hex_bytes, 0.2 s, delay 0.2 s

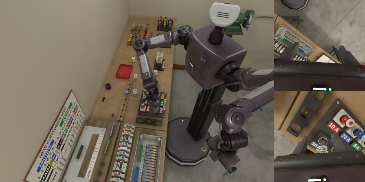R 60 1150 777, 0 100 0, -55 0 83, 63. L 282 780 258, 0 100 0, 43 0 -90, 110. Base. Camera 1249, -4 77 63, 100 5 0

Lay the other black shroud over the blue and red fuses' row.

89370194E8027FCB436D6800800800800800800000800800800
